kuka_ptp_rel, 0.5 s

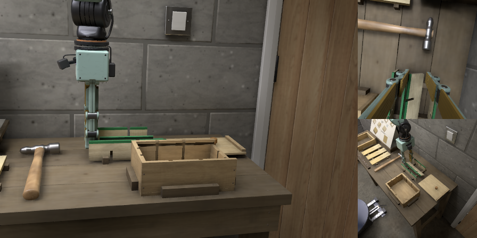R joints 21 47 101 0 32 -111, 771 -278 52, 0 0 -100, 100 0 0, 52. Torso joints 148. Camera -332 -217 389, 93 -26 -25, -26 -97 6

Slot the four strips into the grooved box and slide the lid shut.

PTP_REL {A1 -0.33, A2 -0.23, A3 -2.38, A4 0.00, A5 2.61, A6 0.33}
